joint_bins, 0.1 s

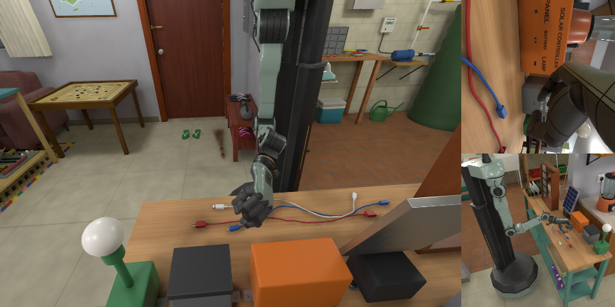R joints -43 -3 116 -26 -50 -35, 553 293 74, 78 -26 -57, 40 91 12, 10, tips 22 36 129, 24 77 131, 8 53 90, -14 48 80. Torso joints 560. Base. Camera 837 583 557, -57 -62 -55, -73 68 -1

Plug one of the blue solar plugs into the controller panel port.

129 127 127 128 130 128 22 128 128 128 128 128 128 128 128 128 128 128 128 128 128 128 128
